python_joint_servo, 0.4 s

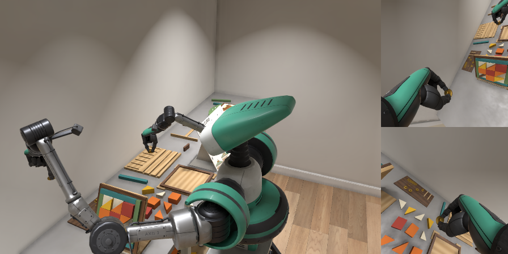R joints 57 50 -34 110 51 -94 37, 526 -240 327, 0 0 -100, 100 0 0, 2, tips 15 33 125, 16 57 126, 6 45 63, -10 42 56, -22 42 51. L joints 91 44 -29 72 74 -109 -14, 528 324 531, 1 0 -100, -82 57 -1, 2, tips 15 -34 124, 16 -58 126, 7 -45 62, -10 -43 56, -22 -42 51. Torso joints 328. Base. Camera -219 891 1089, 38 -82 -43, -91 -42 0
right.servo_j([1.002, 0.867, -0.586, 1.916, 0.889, -1.640, 0.642])
right.gripper.move(0.002)
right.move_thumb(0.015, 0.033, 0.125)
right.move_index(0.016, 0.057, 0.126)
right.move_middle(0.006, 0.045, 0.063)
right.move_ring(-0.010, 0.042, 0.056)
right.move_little(-0.022, 0.042, 0.051)
left.servo_j([1.581, 0.763, -0.500, 1.265, 1.292, -1.899, -0.241])
left.gripper.move(0.002)
left.move_thumb(0.015, -0.034, 0.124)
left.move_index(0.016, -0.058, 0.126)
left.move_middle(0.007, -0.045, 0.062)
left.move_ring(-0.010, -0.043, 0.056)
left.move_little(-0.022, -0.042, 0.051)
torso.move(0.328)
base.move(0.000, 0.000, 0.000)

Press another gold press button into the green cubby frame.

right.servo_j([0.950, 0.836, -0.570, 1.889, 0.851, -1.629, 0.618])
right.gripper.move(0.000)
right.move_thumb(0.017, 0.046, 0.121)
right.move_index(0.018, 0.044, 0.122)
right.move_ring(-0.011, 0.042, 0.056)
right.move_little(-0.021, 0.042, 0.051)
left.servo_j([1.526, 0.737, -0.468, 1.250, 1.249, -1.894, -0.265])
left.gripper.move(0.000)
left.move_thumb(0.015, -0.043, 0.121)
left.move_index(0.018, -0.047, 0.121)
left.move_ring(-0.011, -0.042, 0.056)
torso.move(0.372)
